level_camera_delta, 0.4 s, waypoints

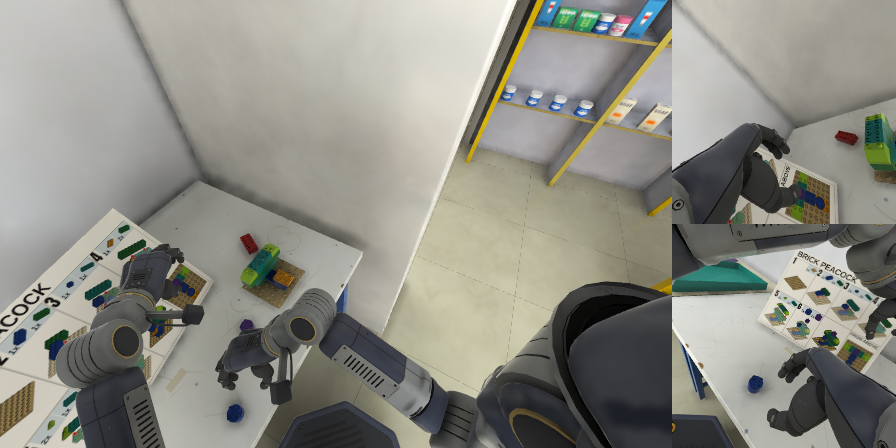R -172 617 107, -10 96 -27, -99 -8 8, 46, tips 15 16 124, 23 77 126, 6 77 125, -10 40 66, -21 39 59. L -341 522 293, -15 89 43, 16 45 -88, 45, tips 15 -17 124, 23 -77 125, 6 -77 125, -10 -40 66, -21 -39 60. Base. Head -15 50. Camera 710, 0 77 64, 100 0 0

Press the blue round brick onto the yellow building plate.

R470515470495490494501t501500500i500500500m500500500r500500499l500500500 L455480460513527496501t499500500i500500500m500500500r500499499l500500500 B500500500 E501500
